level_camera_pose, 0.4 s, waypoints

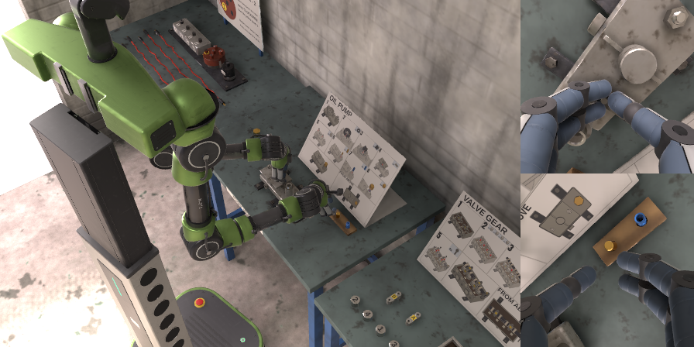R 121 1559 1228, 37 89 27, -3 30 -95, 19, tips 0 -19 146, 12 17 147, -12 17 147. L -41 1588 1389, 0 100 0, 41 0 91, 0, tips 0 9 145, 12 -5 145, -12 -8 146. Base. Camera 2517, -6 75 66, 100 8 0
R530890557537589527497530405019t500500500i500500500m500500500 L490897597500600500541500591000t500500500i500500500m500500500 B500500500

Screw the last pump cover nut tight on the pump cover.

Ri500501500 L490895597500600500492500600012t500507501i500491502m500493500
